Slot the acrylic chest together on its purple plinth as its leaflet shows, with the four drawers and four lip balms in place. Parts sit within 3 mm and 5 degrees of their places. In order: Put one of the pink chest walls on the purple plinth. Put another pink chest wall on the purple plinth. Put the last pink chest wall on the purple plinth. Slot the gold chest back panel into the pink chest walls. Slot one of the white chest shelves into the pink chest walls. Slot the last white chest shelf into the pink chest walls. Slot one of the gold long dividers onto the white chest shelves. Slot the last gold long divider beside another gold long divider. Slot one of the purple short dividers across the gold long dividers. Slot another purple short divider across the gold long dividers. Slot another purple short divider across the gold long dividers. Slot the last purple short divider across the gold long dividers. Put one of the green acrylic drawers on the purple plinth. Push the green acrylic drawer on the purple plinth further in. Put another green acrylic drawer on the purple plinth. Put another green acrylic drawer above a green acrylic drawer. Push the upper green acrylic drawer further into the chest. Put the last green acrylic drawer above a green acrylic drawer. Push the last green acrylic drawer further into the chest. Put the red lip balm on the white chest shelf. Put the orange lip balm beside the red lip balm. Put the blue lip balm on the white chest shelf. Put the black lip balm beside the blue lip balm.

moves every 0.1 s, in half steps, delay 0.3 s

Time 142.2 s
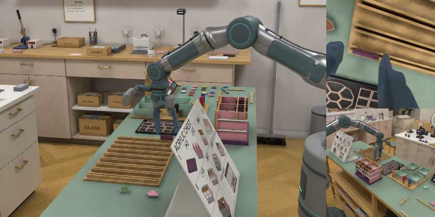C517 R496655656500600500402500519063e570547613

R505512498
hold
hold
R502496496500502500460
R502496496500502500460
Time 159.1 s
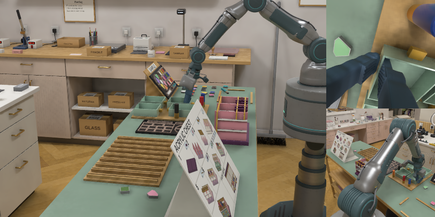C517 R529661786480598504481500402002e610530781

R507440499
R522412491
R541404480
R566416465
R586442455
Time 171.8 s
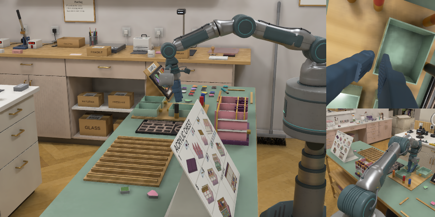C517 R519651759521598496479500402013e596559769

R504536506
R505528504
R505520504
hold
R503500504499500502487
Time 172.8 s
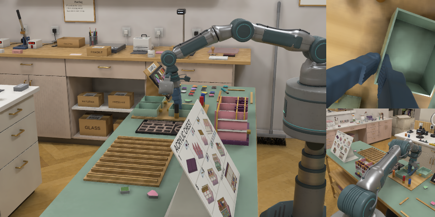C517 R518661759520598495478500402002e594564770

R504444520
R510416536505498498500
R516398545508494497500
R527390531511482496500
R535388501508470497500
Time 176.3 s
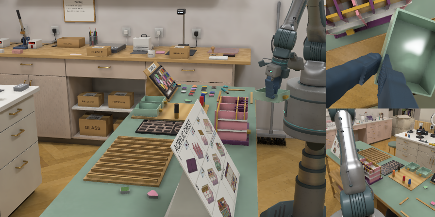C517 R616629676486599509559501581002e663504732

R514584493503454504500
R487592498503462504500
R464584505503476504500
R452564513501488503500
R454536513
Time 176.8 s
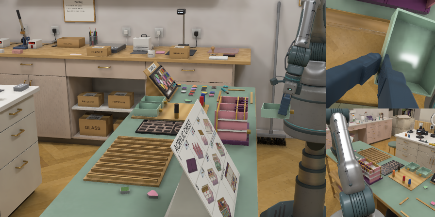C517 R620650673481598504522500598002e662511723

R464518511
R482502505
R496498505
R502496501
R502498501502500501500
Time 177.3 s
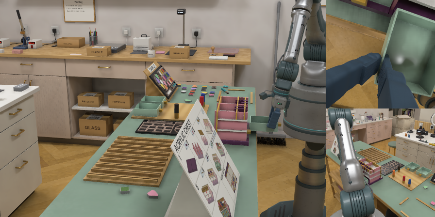C517 R611658675480598504519500598002e654517719

R502498501
hold
hold
hold
hold
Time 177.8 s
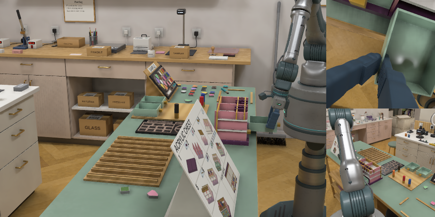C517 R611658675480598504519500598002e654517719

R501496503
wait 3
R502498501500500496500
R499498502500502491500
R494498504500502491500
R489498504
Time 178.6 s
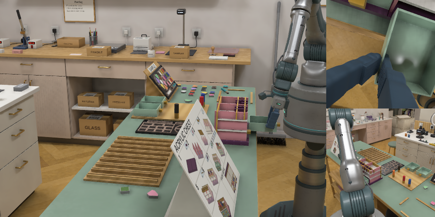C517 R611658676482598504519499598002e654517719

R484500506
R484500506
R491500505
hold
hold
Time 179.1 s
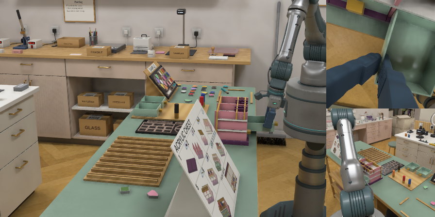C517 R607658676484599504520499598001e651518720

R482500505
R463500509
R447500513
R447502513
R455502512
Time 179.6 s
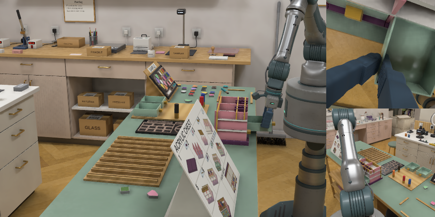C517 R601658677484599504520499598001e649519721

R467504509
R484504506
R496504503499500497510
R503504504499500497507
hold
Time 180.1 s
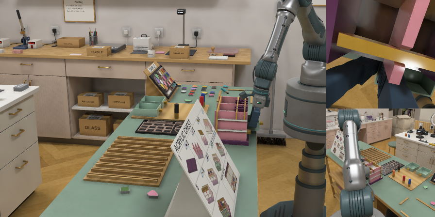C517 R592658679483598504520499598001e643521722

R504500502
R504492500
R507478503
R513462506
R527448508
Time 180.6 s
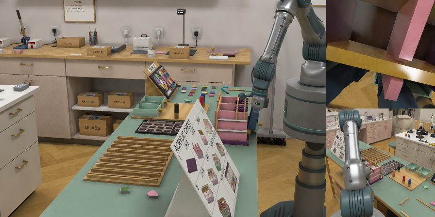C517 R592659679484599504520499598013e643521722

R541446511501500503500
R561462516500498504500
R576486523500498504500
R578508526500500504500
R568522524502500505500
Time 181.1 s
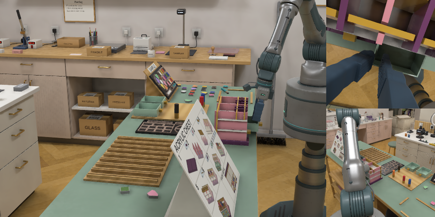C517 R600648681483598504519499598013e651513727

R539536516
R509542509
R484532506
R474514508
R464500510
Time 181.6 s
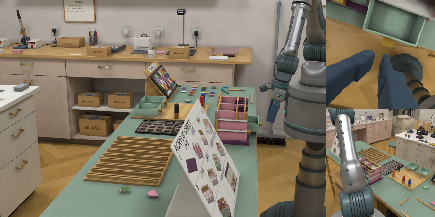C517 R612656686480598505519499598013e655512725

R457496511
R454496509
R459496507
R470498508
R481498507
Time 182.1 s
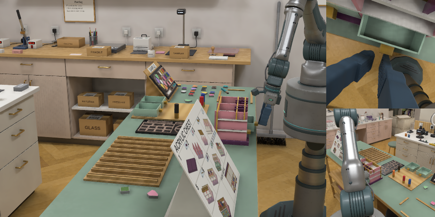C517 R603657688480598504519499598013e649515726

R491498505
hold
R502496501
hold
R504494500
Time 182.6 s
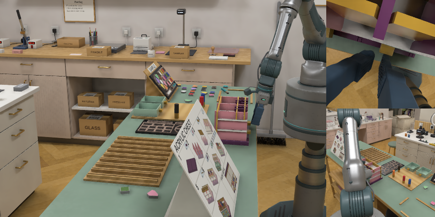C517 R598657689480598504519499598013e647516726

R513478500
R523456498
R518422500
R505398503498504499500
R488386512498514499500
R472390522496524498500
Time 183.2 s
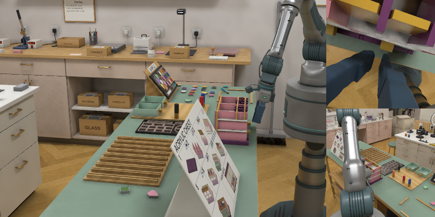C517 R601651688480598504519499598013e652510730

R455408534495536496500
R440432547495548496500
R433460552495556496500
R432480554494558495500
R433496552494558495500
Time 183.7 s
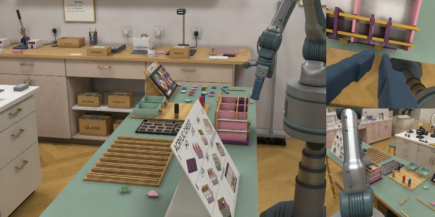C517 R594626694483598505538502592013e656502743

R433504552493556497500
R433512552495556497500
R433514552495556497500
R433516552493556497500
R433514552493556497500
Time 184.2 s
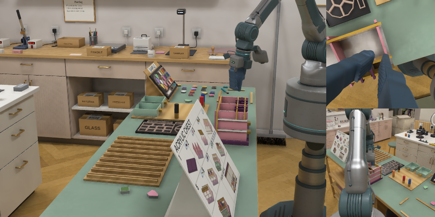C517 R574624708491599506582504558013e645505747

R433514552493556497500
R434514550495556497500
R434514550495558497500
R432514550495558497500
R431514551493556501500
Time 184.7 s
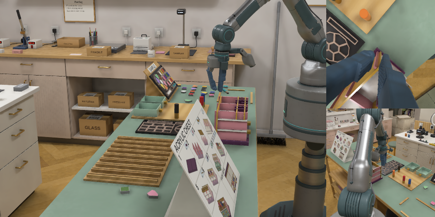C517 R556628721498600504599502510013e632513752

R431514551494556504500
R431512551495556506500
R431514551494556508500
R429514551496556509500
R429514551496556509500
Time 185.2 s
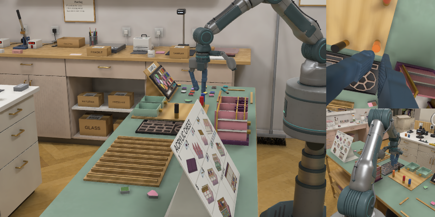C517 R538633734498600499592501460013e620522758

R431514551496556509500
R431514551496556509500
R431512551496556509500
R429512551496556509500
R431512551496556509500
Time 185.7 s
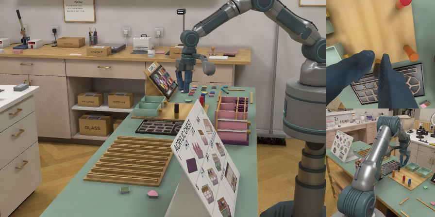C517 R522637746492600498564504423013e611531764

R431514551496556509500
R431514551496556509500
R431516551496556509500
R438524546496550509500
R452534537497540507500
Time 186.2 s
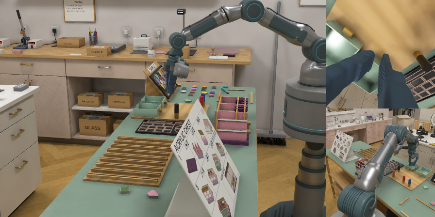C517 R501641760484599501514503401013e601546769

R471540524499526506500
R488536512500512504500
R498520504
hold
hold
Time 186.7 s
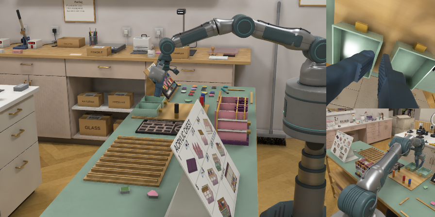C517 R490649768481598504483501401013e595562772

hold
hold
R504512500
R504528502
R504538502
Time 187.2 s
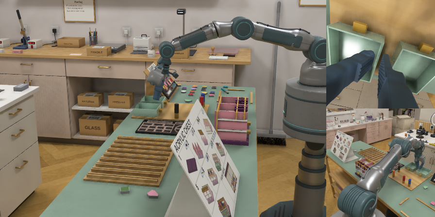C517 R490651769480598504483500401013e595562772

R503536504
R505528504
R506520505
hold
R504500502
